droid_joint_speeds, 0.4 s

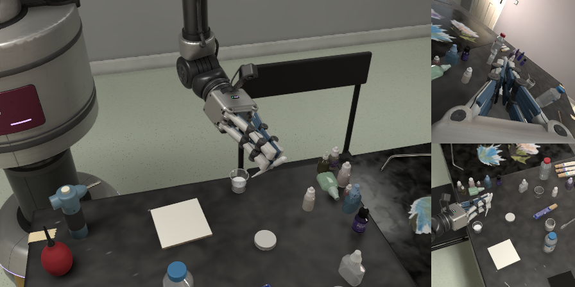R joints -79 80 99 -116 78 -18, 349 455 781, 95 25 -19, 30 -91 29, 5. Torso joints 47. Camera 882 199 1299, -73 22 -65, 28 96 0

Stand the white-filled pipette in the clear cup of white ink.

[0.15, 0.17, 0.50, -0.92, 0.70, 0.88, 0.94, 0.000]
